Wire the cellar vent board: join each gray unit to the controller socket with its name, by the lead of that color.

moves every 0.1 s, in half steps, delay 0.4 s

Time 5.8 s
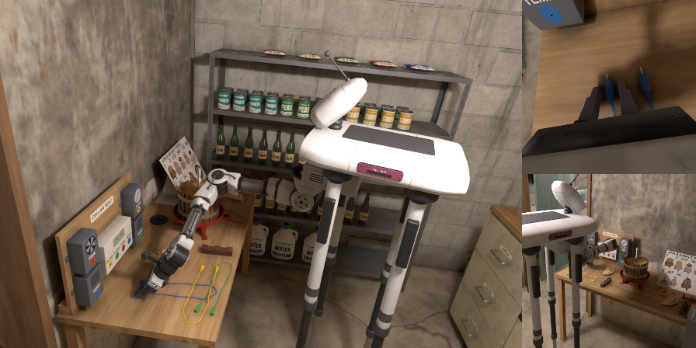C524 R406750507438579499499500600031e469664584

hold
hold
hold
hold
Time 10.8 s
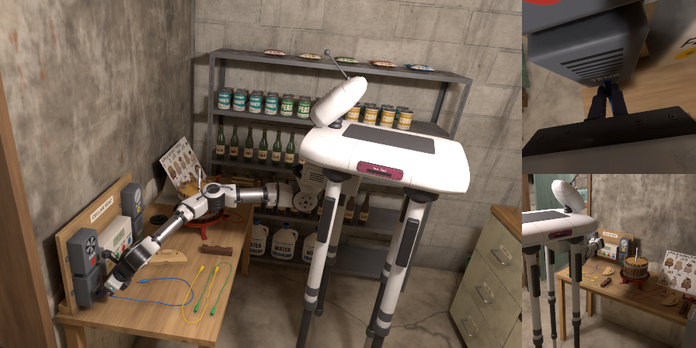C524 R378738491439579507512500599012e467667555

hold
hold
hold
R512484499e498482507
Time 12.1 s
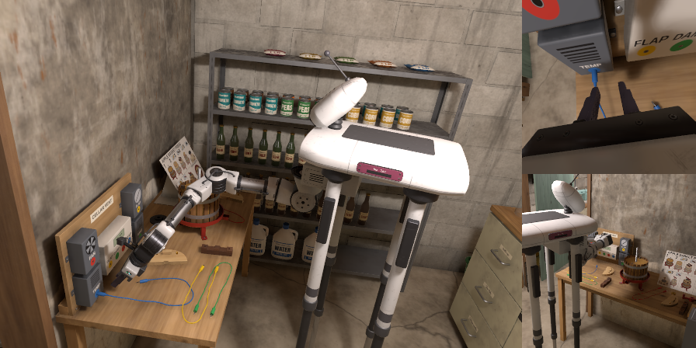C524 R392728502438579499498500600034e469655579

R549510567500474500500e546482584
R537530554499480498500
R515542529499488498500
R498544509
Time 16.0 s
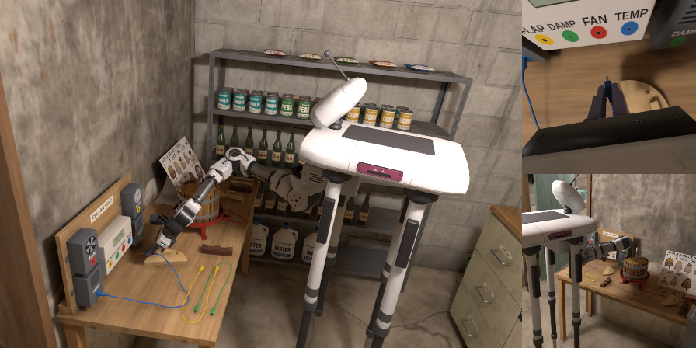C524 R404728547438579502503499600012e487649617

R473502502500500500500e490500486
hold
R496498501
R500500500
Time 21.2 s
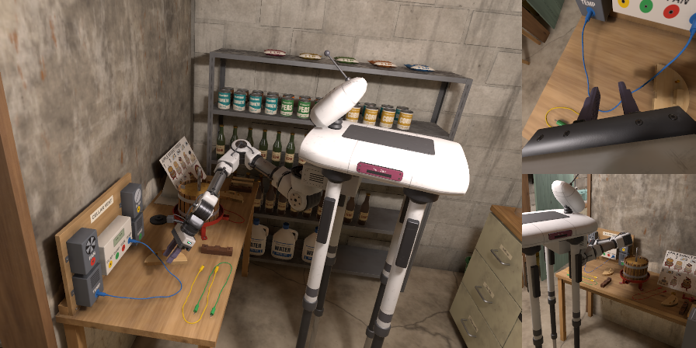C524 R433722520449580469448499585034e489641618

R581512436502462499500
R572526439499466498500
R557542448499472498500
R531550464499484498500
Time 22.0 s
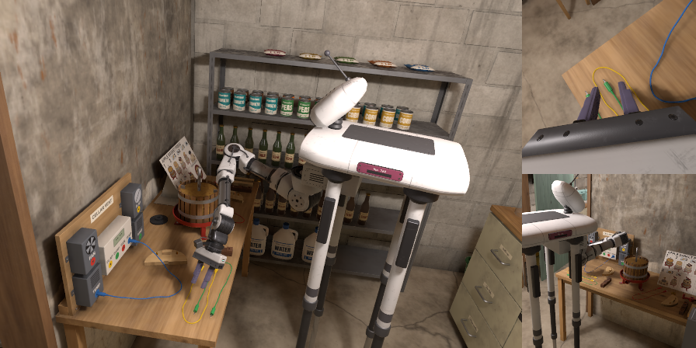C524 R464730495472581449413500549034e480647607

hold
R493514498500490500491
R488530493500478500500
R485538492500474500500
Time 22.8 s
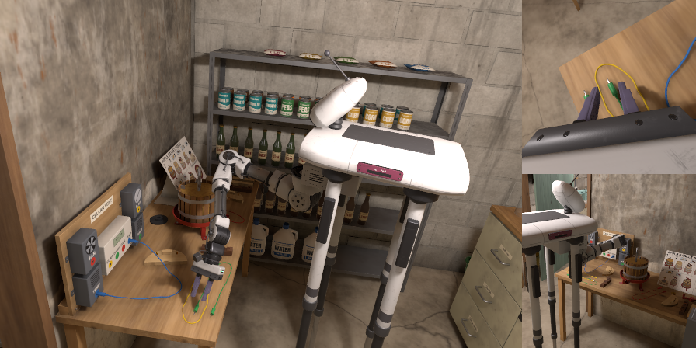C524 R462740492478581446407500537025e478650604

R501528502
R500514500
hold
hold
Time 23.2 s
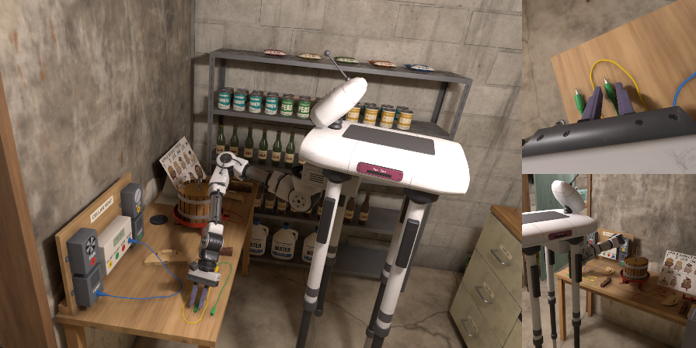C524 R461749491483581445405500530025e476653601

R502508499502500499476
hold
hold
hold
hold
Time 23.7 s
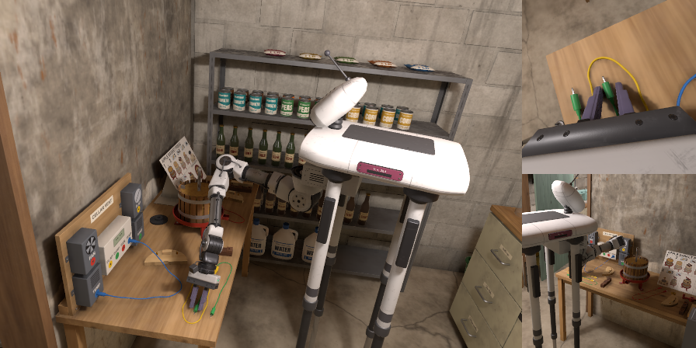C524 R461750492483581444405500530024e476654601

hold
hold
hold
R492482502
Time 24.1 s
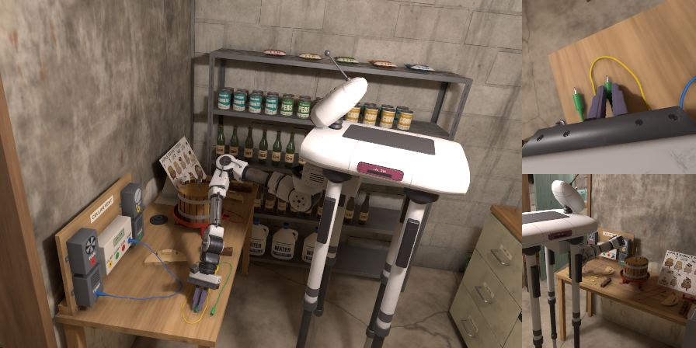C524 R462750491484581444404501530012e476654601

R488458508501504502500
R471444523498514501500
R451450546498526501500
R437464560500534500500
R431474569501538502500
R430476575501540502500
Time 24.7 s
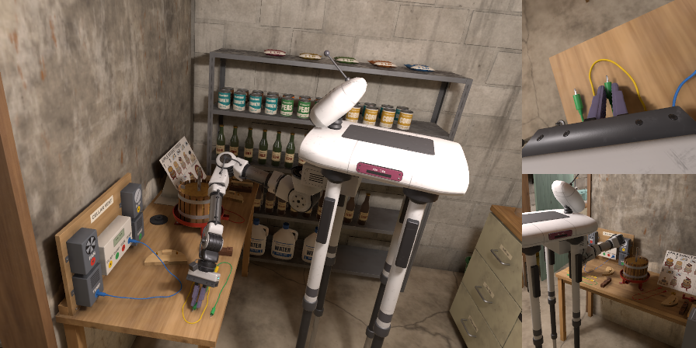C524 R459743494480581445406500534012e478647603

R434474580500540500500
R438472585500540500500
R438470587500540500500
R441468590500540500500
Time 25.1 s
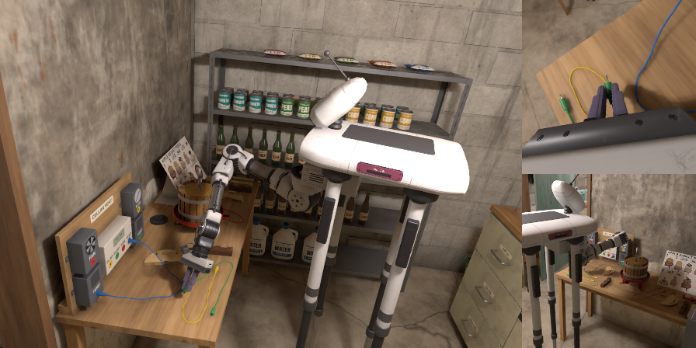C524 R447737506468581451416500555012e484644612

R445472596502538499500
R452476600502538499500
R458480604501540498500
R463486609501540498500
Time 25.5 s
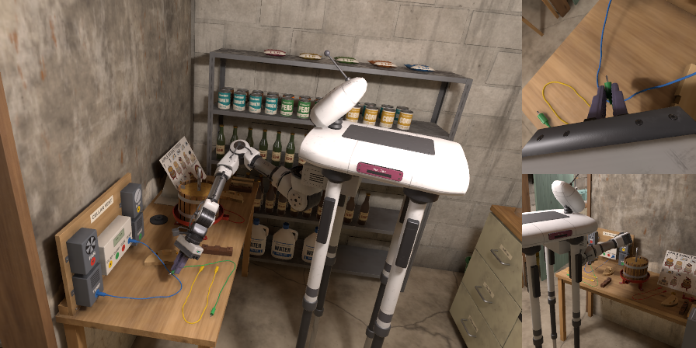C524 R433730524455581463436500577012e492640620

R468494612501538498500
R469506605501538498500
R468520597502540499500
R464534582501540502500
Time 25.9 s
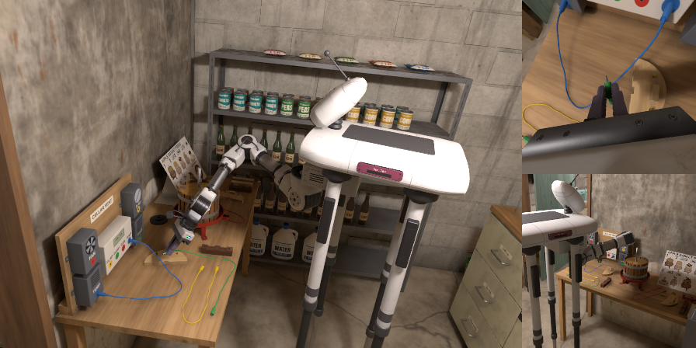C524 R422725548447582479464500593012e500637627

R460546568499538504500
R446548556500534506500
R436544544501528504500
R431528529501516502500
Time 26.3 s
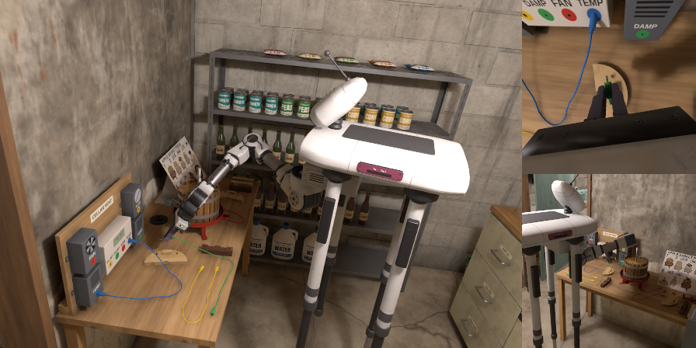C524 R416728567445583494488500599012e503640631

R434512515501506502500
R452502506
R471500502
hold
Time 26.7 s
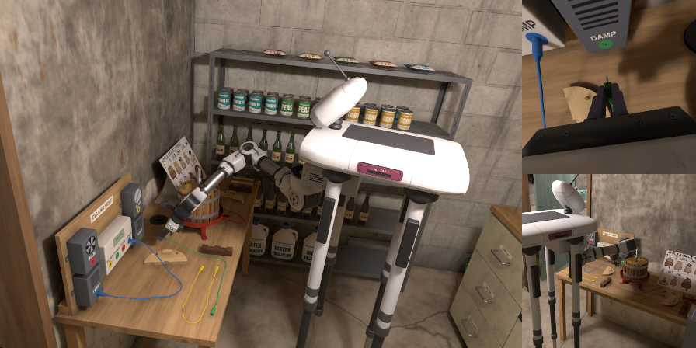C524 R404738578443582506511500599012e497651629

hold
hold
hold
hold
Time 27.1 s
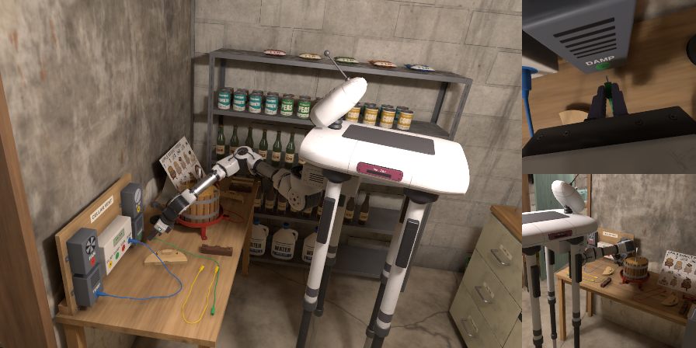C524 R395738579442581507512500599012e494652626

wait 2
R494496500
R487494498499500498500
R485496498
R486500502e491496490
R488500501
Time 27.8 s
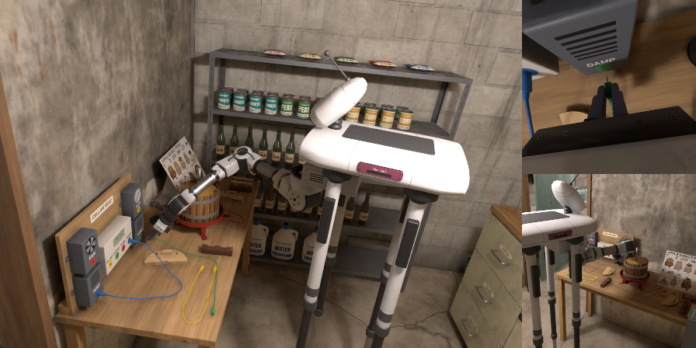C524 R395738579442581507512500599012e494652626

R486500502
R480500504
R474498504
R474498504
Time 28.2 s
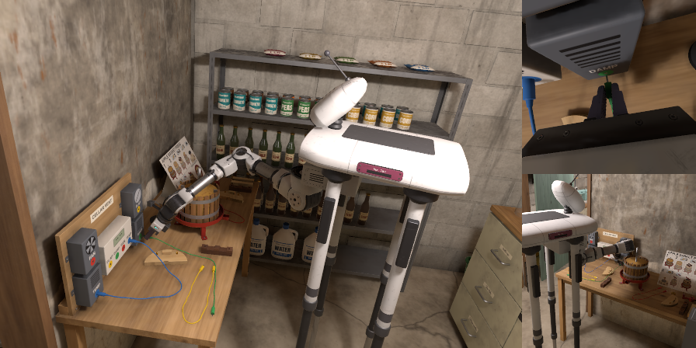C524 R392738579443582507512500599012e492652624

R476498503
R476498505
hold
R490498503
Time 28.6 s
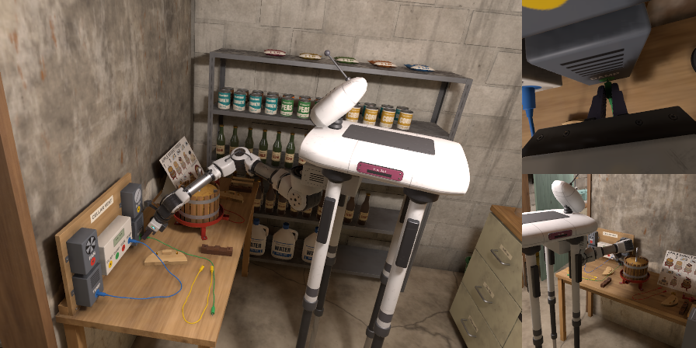C524 R389738580444583507512500599012e490653622

R496498501
R500498500
R502498499
R502498499501500502500
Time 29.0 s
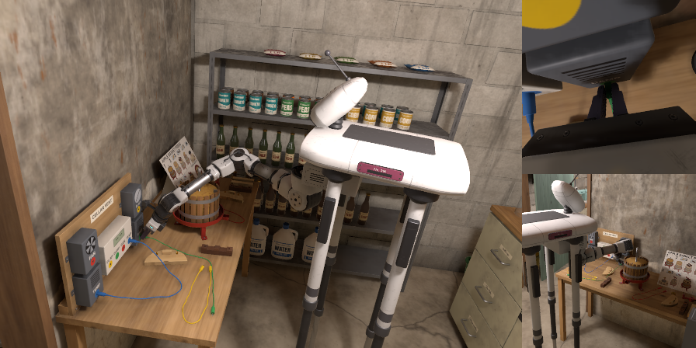C524 R388738580444583507512500599012e490653622

hold
hold
R500498500500500500522
hold
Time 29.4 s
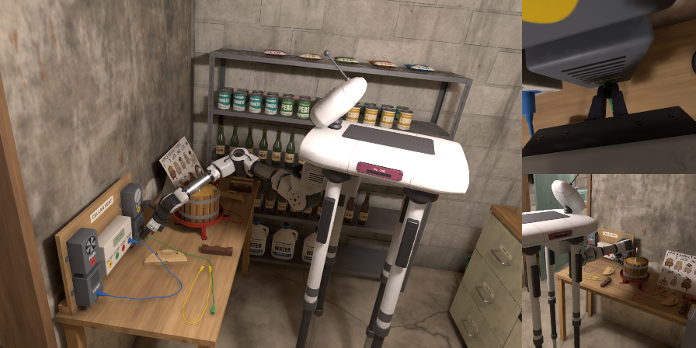C524 R388738580443582507512500599012e490653622

R498498501
hold
hold
hold
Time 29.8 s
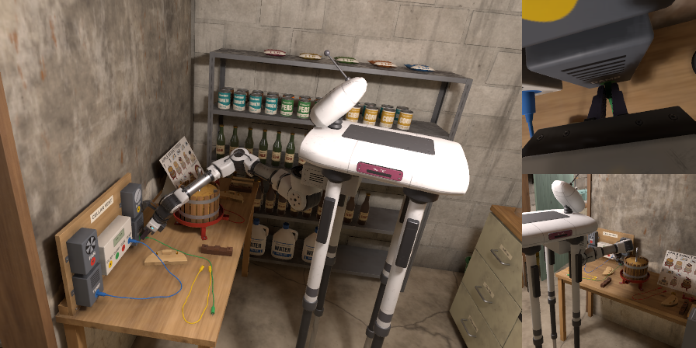C524 R388738580443582507512500599023e490653622

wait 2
R512482499
R527466492500498500500
R544462472500490500500e521464515
R558472449500480500500e523462514
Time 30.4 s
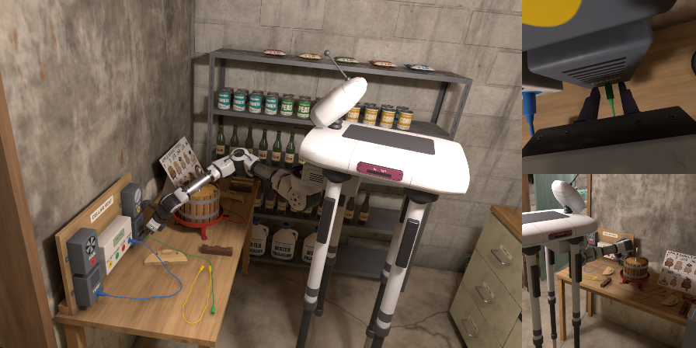C524 R388738580443582507512500599034e490653622

R566486428500470500500
R569498417499466498500
R570504413499464498500
R570502413500464500500
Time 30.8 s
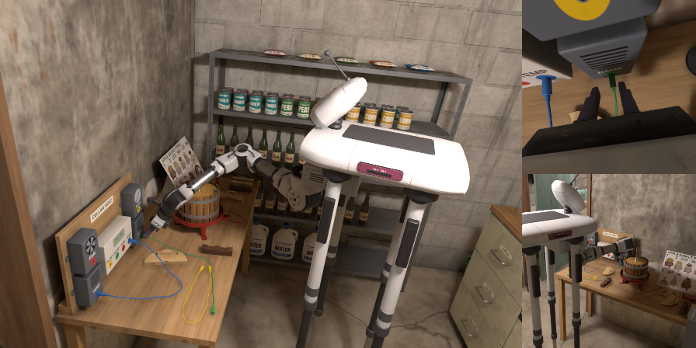C524 R398730572442581501502500600034e494646625

R571502414500464500500
R573502414501464498500e496486493
R573502416501464498500e492486488
R576502417499464498500e493490490
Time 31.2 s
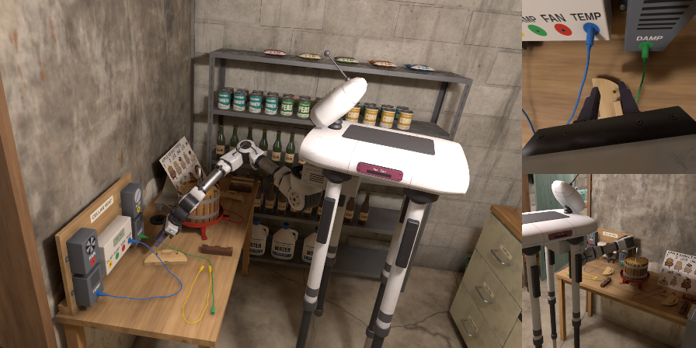C524 R412731556443582488479500598034e497644627

R576502417499466498500
R576500417499466498500
R578498418499464498500
R579496422500464500500
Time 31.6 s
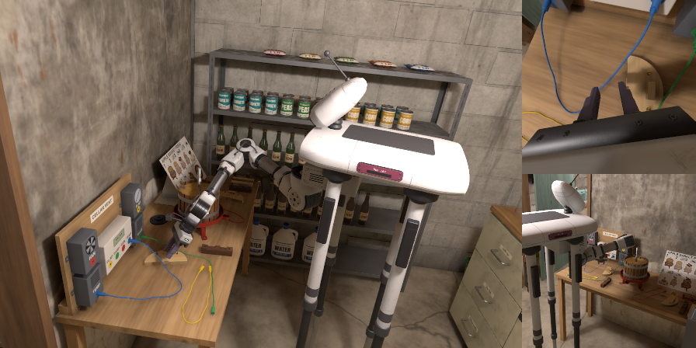C524 R428731538449582474454499589034e496642625

R580494426500464500500
R583492429499462498500
R583488436499462498500
R582486438500464500500
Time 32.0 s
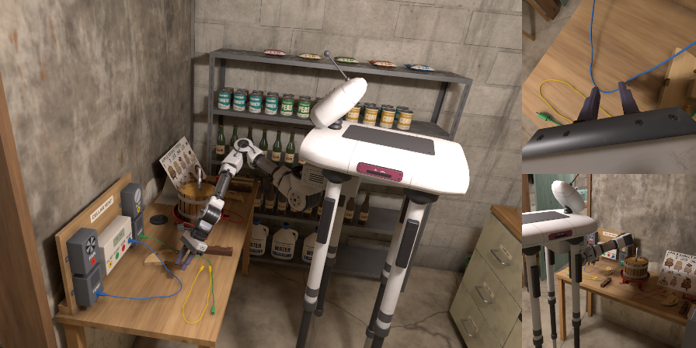C524 R446730519459582461431499572034e492641621

R581486443500464500500
R582488445500464500500e481498472
R574504447498466501500e475532480
R561524451498472499500e468548478
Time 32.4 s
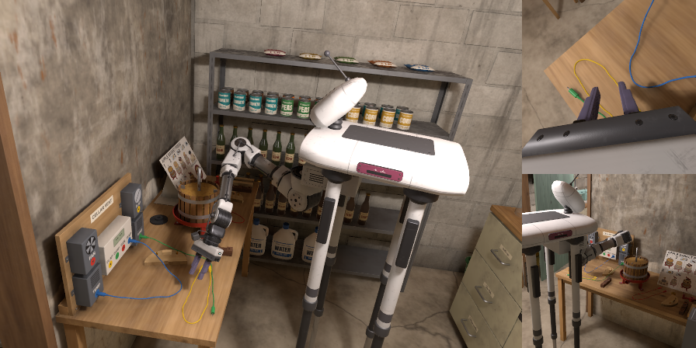C524 R462728507469583452416500554034e488638615

R533540465499482498500e470550477
R509542481e479546485
R500528494e489528493
hold
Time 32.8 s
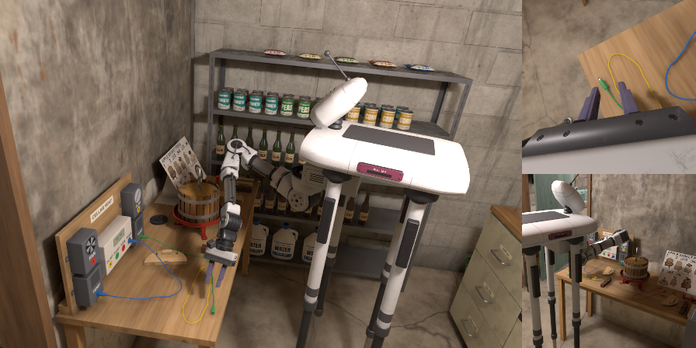C524 R478730495483582445405500530034e483642609

hold
hold
R491528490
R486556481
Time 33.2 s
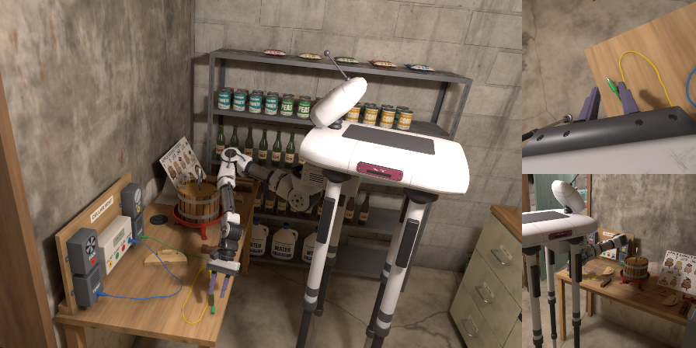C524 R479735494484582445404500529034e480648607

R490564482
R495556491
R499542498
R500528500
R501514502
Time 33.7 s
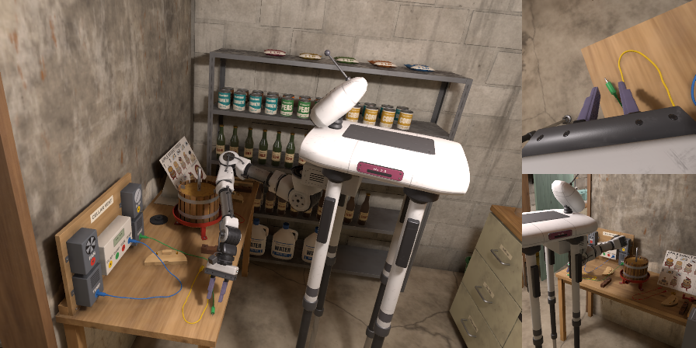C524 R477742491484582446404500529034e477657604

R500508500
R500508500500500500467
hold
hold
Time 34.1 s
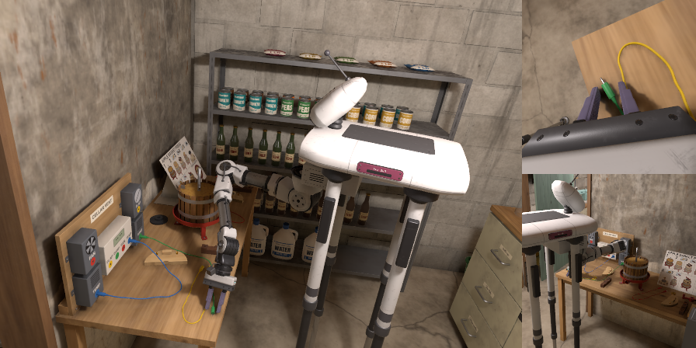C524 R477749490484582445404500529033e477662604

hold
hold
hold
hold
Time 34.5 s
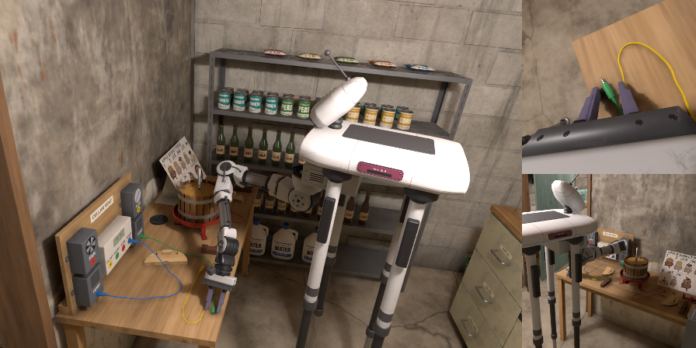C524 R477749490484582444404500529033e477663604

R492508502502502501500
hold
hold
R490484503
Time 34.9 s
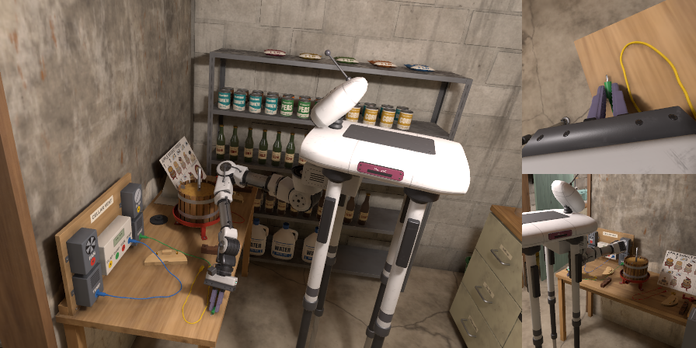C524 R478749490484582445404501528011e477663604

R485460506
R470448526498504501500
R446452549499510502500e531440543
R431450564497520503500
R429444569497530503500
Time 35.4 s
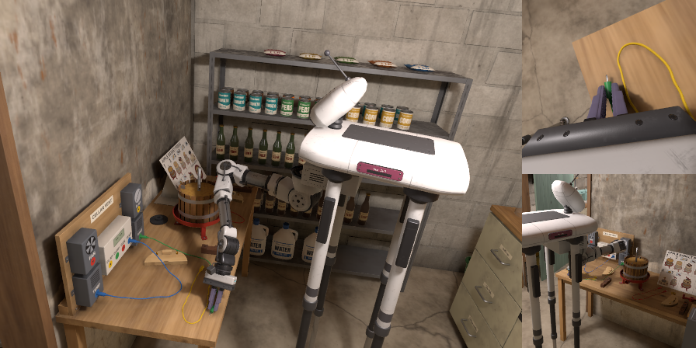C524 R475744491483582445404500529012e477658604

R430438567495534504500
R435436563495538504500
R438436560497538503500
R442434559497538505500
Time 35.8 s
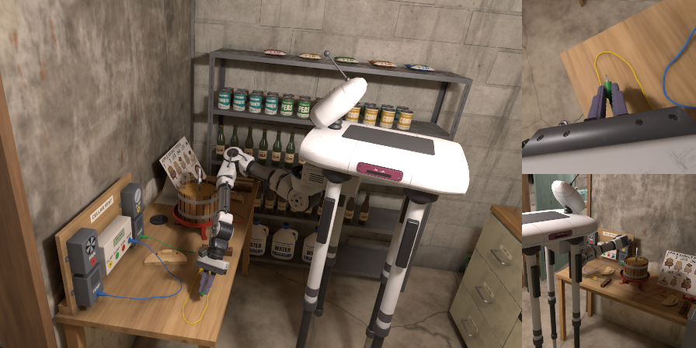C524 R461733505472580447411499545012e485646615

R442434557497538505500
R439438556497540503500
R436444550497540503500e521488515
R433450547497538503500e511518517
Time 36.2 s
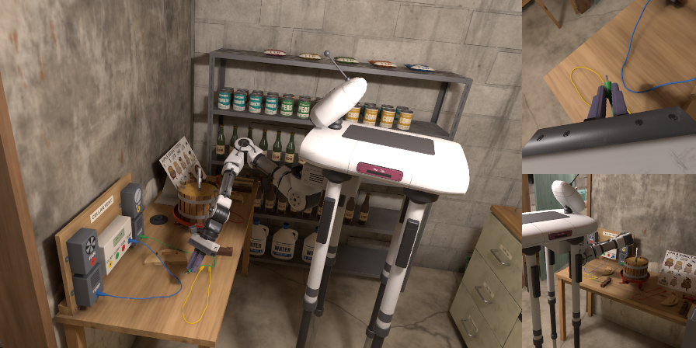C524 R450721516459578454424498565012e495639623

R428458544499538502500e498522509
R423468537498538501500
R414482526500540500500
R405498516499540498500
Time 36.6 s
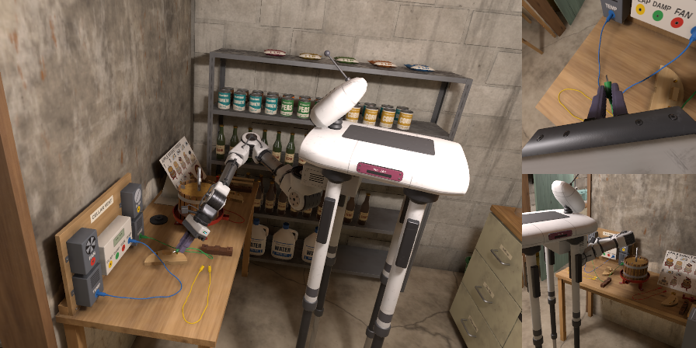C524 R436709527445576466446499584012e500637627

R401518504501538496500
R407536494501538496500
R428556484503538495500
R450570477502536493500e439538422
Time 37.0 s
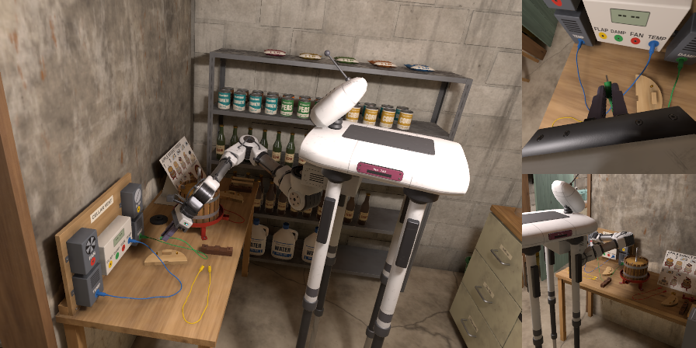C524 R418704533438577482472500596012e494639622

R465578473500532494500e449540427
R468578476501528496500
R457552488501518498500
R444522502499506498500
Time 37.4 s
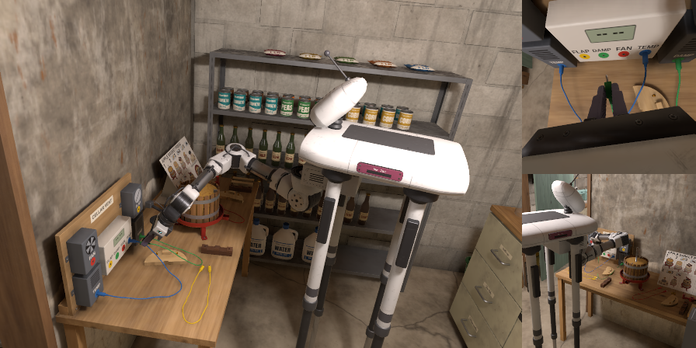C524 R402715531440580500499500600012e480646607

R454504507
R474500504
hold
hold
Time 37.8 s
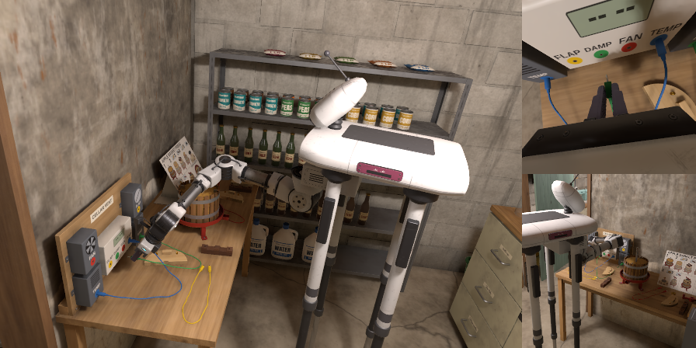C524 R392726528443582508513499599012e474654596

R500500500
hold
hold
hold
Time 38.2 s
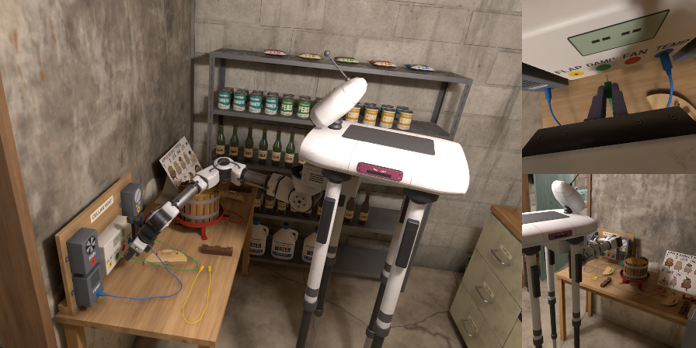C524 R389726528443582508513500599012e473655595

hold
R494498500
R489496499
R487496500
R485498500500498500500
R486500502
R486500502
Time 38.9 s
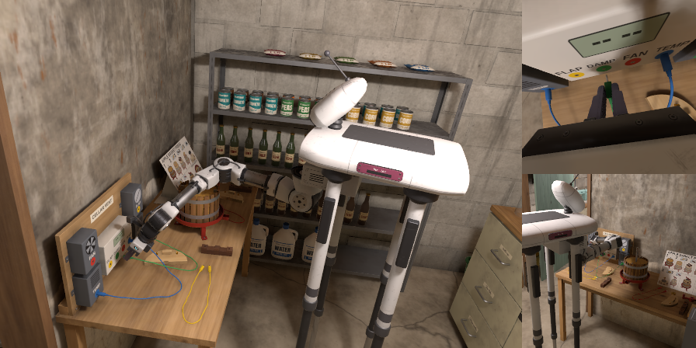C524 R388726528443582508513500599012e473655595

R482500501
R476498503
R474498504
R476498505
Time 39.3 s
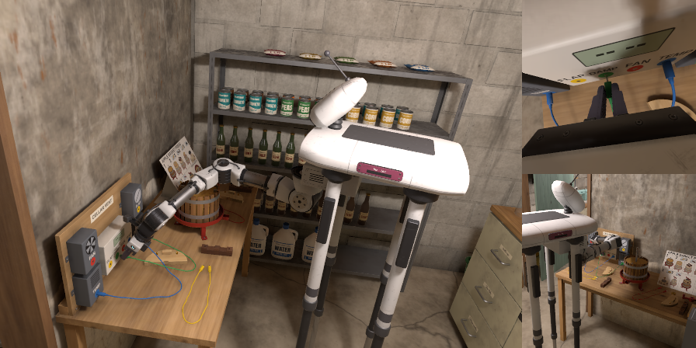C524 R385726529443582507512500599012e473656594

R478498504
hold
R490498503
R496498501
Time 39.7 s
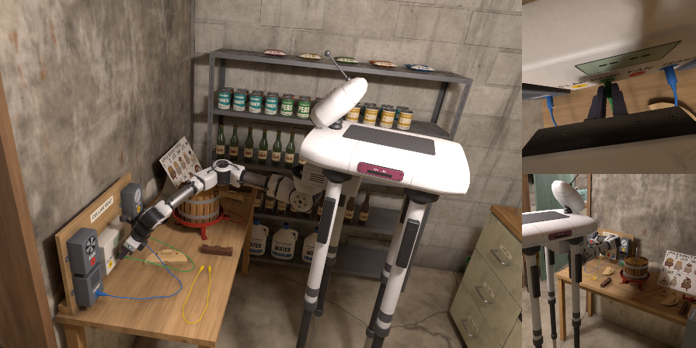C524 R382726529444583507512499599012e472657592

R500498500e501494502
R502498501e501494502
Re501496502
hold
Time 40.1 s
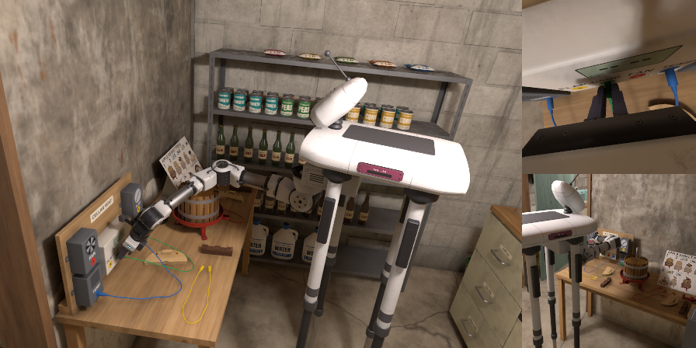C524 R382726529444582507512499599012e472657592

hold
hold
R500498500500500500523
hold
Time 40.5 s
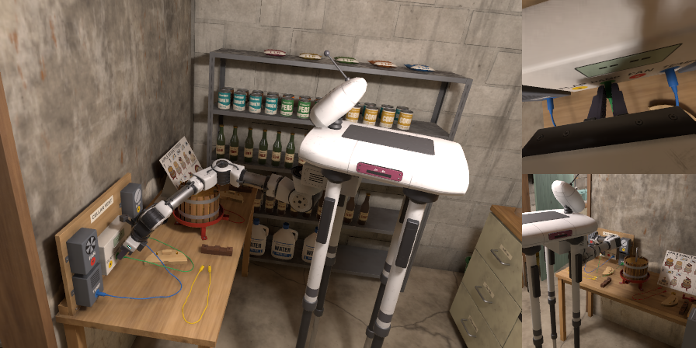C524 R382726529443582507512500599012e472656592

R498498501
hold
hold
hold
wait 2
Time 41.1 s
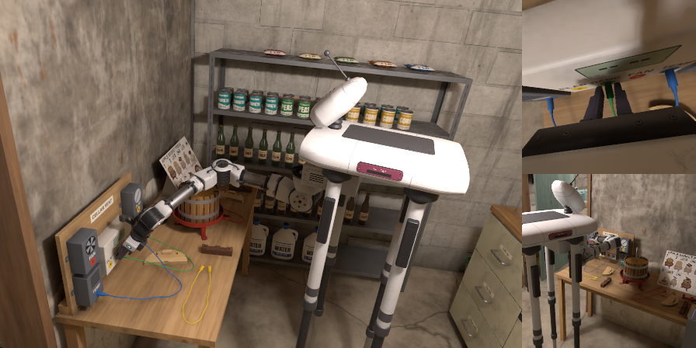C524 R382726529443582507512500599034e472656592

R515482500
R527460500500502500500
R541436511500510500500
R554426526500518500500e522442531
R558418541500524500500e527436534
R560416549500528500500e531436535
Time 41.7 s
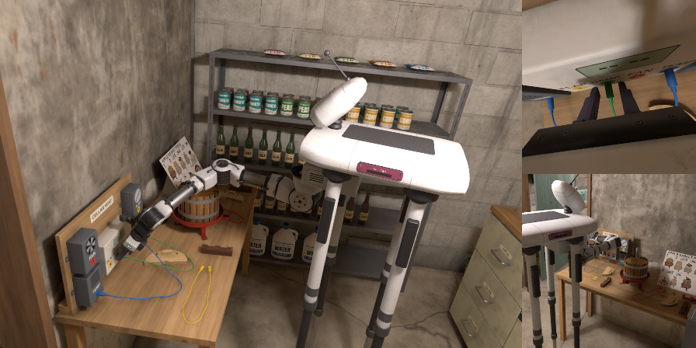C524 R384723529443582507512500599035e473654594

R565416550499532498500e532442532
R569418549499534496500
R570430538496538495500e524472524
R570444525494538493500e513492517
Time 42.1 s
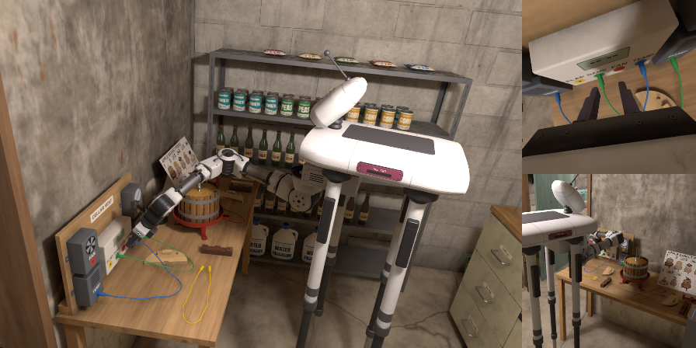C524 R396705537444581516528500596035e478641601

R569466509491538490500e506494505
R567482495490538488500
R565498481488538487500
R560510472487536485500e489502483
